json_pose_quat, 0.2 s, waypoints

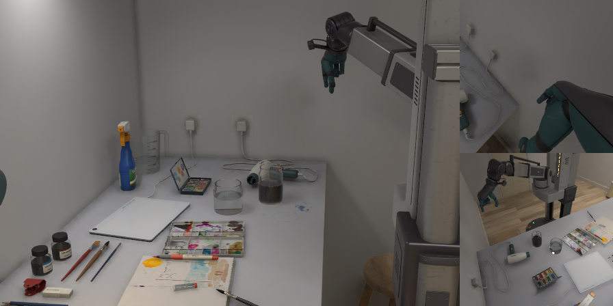R 641 380 317, 2 -4 -100, 98 19 1, 46, tips 15 3 121, 15 92 121, 7 37 87, -9 31 78, -19 32 71. Camera -1147 377 624, 94 18 -29, 18 -98 -2
{"arm": {"position": [0.641, 0.380, 0.317], "rotation": [0.019, 0.637, 0.771, -0.008], "gripper": 0.046, "thumb": [0.015, 0.003, 0.121], "index": [0.015, 0.092, 0.121], "middle": [0.007, 0.037, 0.087], "ring": [-0.009, 0.031, 0.078], "little": [-0.019, 0.032, 0.071]}}

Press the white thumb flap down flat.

{"arm": {"position": [0.611, 0.427, 0.306], "rotation": [0.026, 0.592, 0.805, -0.009], "gripper": 0.033, "thumb": [0.015, 0.013, 0.108], "index": [0.015, 0.085, 0.114], "middle": [0.006, 0.037, 0.088], "little": [-0.018, 0.032, 0.071]}}
